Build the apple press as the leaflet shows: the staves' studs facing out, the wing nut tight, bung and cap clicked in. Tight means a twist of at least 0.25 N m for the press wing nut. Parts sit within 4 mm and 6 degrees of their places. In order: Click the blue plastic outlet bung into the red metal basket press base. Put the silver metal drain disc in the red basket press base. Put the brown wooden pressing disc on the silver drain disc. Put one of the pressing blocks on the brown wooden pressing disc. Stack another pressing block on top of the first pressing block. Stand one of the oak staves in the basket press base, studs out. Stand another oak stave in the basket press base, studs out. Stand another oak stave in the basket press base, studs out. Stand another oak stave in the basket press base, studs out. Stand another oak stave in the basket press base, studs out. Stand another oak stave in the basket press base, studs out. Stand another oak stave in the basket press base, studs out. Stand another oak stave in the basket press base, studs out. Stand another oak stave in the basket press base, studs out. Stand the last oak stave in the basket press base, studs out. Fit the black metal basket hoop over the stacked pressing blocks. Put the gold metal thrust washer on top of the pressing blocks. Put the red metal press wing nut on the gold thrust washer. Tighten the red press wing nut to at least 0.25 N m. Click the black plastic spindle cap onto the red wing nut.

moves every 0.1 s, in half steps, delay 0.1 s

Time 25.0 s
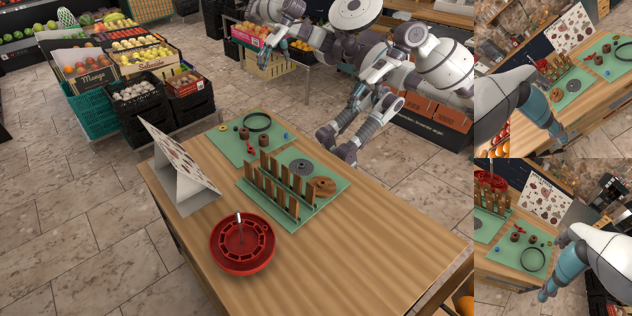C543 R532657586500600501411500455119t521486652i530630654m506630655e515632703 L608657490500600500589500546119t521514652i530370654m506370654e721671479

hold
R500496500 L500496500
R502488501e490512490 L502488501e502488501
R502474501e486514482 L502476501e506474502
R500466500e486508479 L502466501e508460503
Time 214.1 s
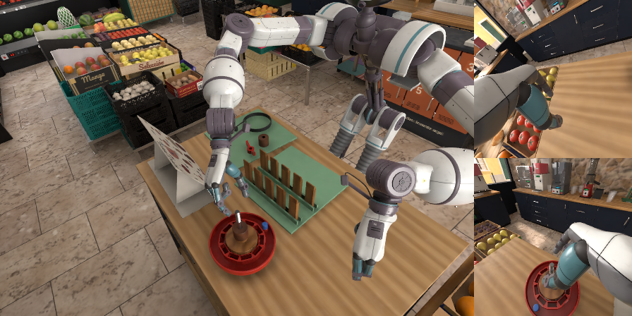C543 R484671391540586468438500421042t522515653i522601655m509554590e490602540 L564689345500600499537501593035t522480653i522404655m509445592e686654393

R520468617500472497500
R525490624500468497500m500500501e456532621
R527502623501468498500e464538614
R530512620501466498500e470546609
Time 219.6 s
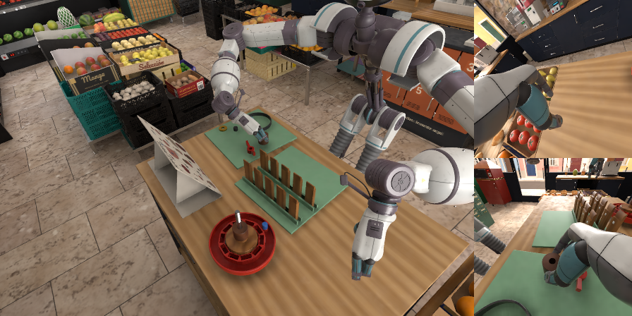C543 R510717522546585524545500411027t521524653i522589655m508554586e484641638 L564689345500600499537501593035t522480653i522404655m509445592e686654393

R471408426501518498500m500500496e483466464
R472414419501520498500e482468458
R470416415500522500500m500501497e483468454
R471422411499522502500e483468451
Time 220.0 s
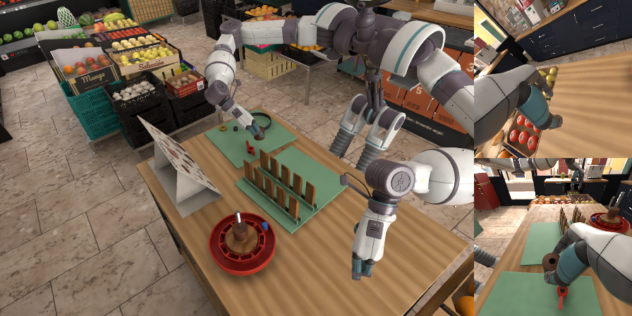C543 R505698507549585519535501406027t521524653i522589655m508554581e481634631 L564689345500600499537501593035t522480653i522404655m509445592e686654393

R472426409499522502500e484468446
R473432405498524499500m500501498e484468439
R472432399498524499500
R475442396499522502500
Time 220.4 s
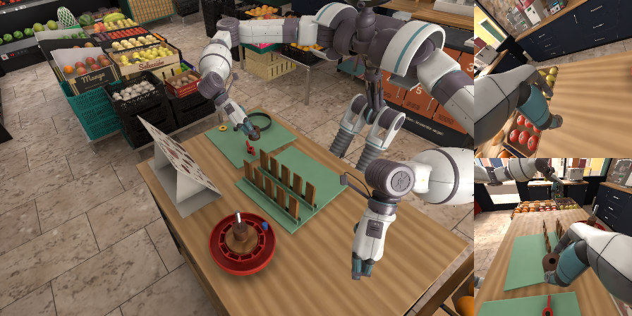C543 R499682488551585511519501402027t521524653i522589655m508555580e478627619 L564689345500600499537501593035t522480653i522404655m509445592e686654393

R476444395499522502500
R476450392499524502500e492462423
R476454392499524502500e495462419
R477460387499524502500e498464415
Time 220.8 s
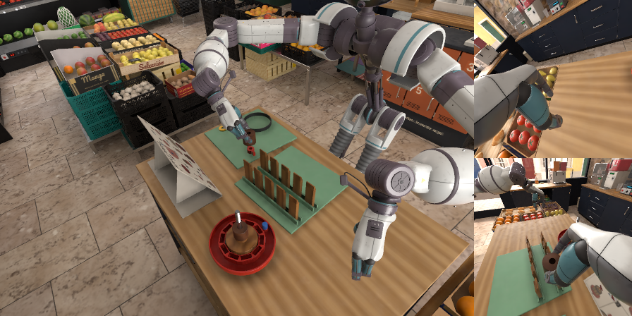C543 R494671466553585503503502400028t521524653i522589655m508555578e475621603 L564689345500600499537501593035t522480653i522404655m509445592e686654393

R478468386499522502500e501472412
R478472383499522502500e506470408
R479480381499524502500e510472406
R482482381498524503500e514472404
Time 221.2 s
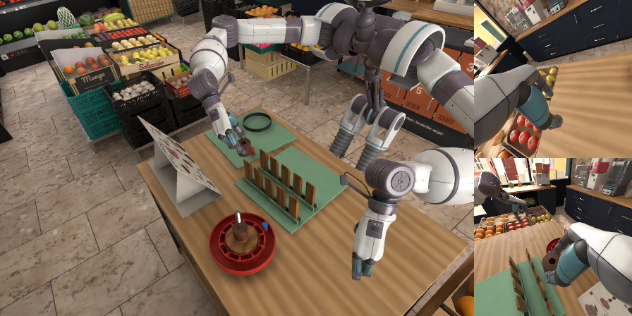C543 R490663442553585495488502401028t521524653i522589655m508555578e476614584 L564689346500600499537501593035t522480653i522404655m509445592e686655393

R482494381498522503500e518482400
R483498380499518502500e524490392
R481504378499514502500e531500387
R484516378
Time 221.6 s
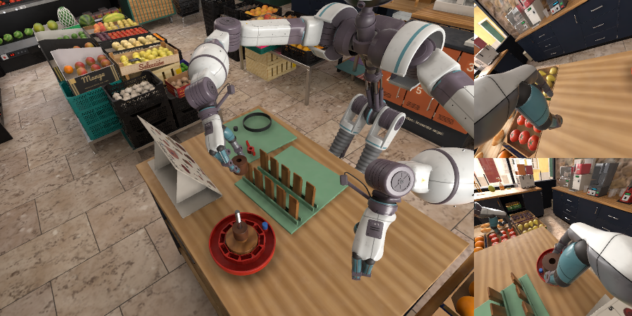C543 R486660417551585488474502404028t521524653i522589655m508555578e480610562 L564689345500600499537501593035t522480653i522404655m509445592e686654393

R484524381
R487528393
R490530413
R495532448499504504500
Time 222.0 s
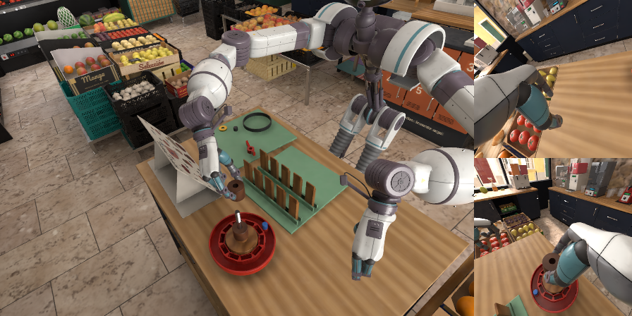C543 R484664392551585486471502404028t521524653i522589655m508555578e489617536 L564689345500600499537501593035t522480653i522404655m509445592e686654393

R498528480e510510477
R497518498e501502498
Re499500502
hold
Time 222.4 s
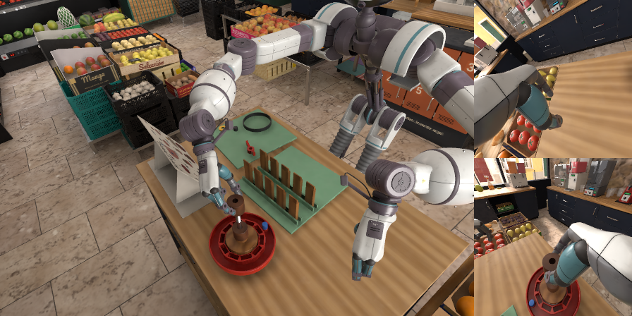C543 R483669385550586486470501405028t521524653i522589655m508555578e494620528 L564689345500600499537501593035t522480653i522404655m509445592e686654393

R500502500
hold
R500504500
R502508501498498499500
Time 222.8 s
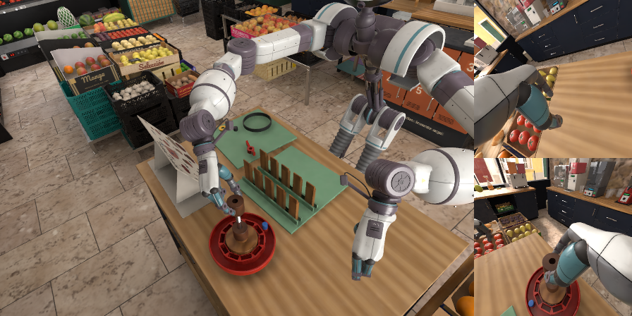C543 R483669385549586485470501405028t521524653i522589655m508555578e493620529 L564689345500600499537501593035t522480653i522404655m509445592e686654393

R502512501
R500512500
R501510498
R501510498
